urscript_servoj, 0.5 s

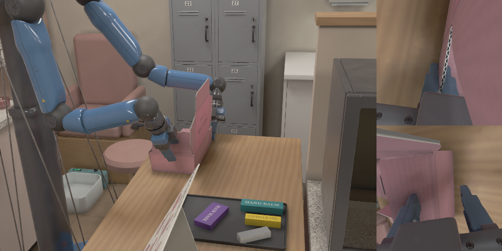R joints 3 3 103 31 -94 1, 491 -128 105, 19 50 -85, 8 -87 -49, 63. L joints 10 27 53 31 -89 -104, 569 189 20, -3 -53 -85, -100 2 2, 6. Torso joints 818. Base. Camera 857 -1396 730, -22 90 -38, 97 22 -3
servoj([0.0603, 0.0479, 1.8032, 0.5328, -1.6483, 0.0112]) # right
rq_move(85) # right
servoj([0.1817, 0.4785, 0.9266, 0.5393, -1.5585, -1.8188]) # left
rq_move(238) # left
set_torso([0.818])
set_base([0.000, 0.000, 0.0000])

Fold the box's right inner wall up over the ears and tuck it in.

servoj([0.0107, 0.0475, 1.7290, 0.5518, -1.5620, 0.0156]) # right
rq_move(159) # right
servoj([0.1815, 0.4831, 0.8930, 0.5446, -1.5326, -1.8370]) # left
rq_move(255) # left
set_base([0.000, 0.000, -0.0002])
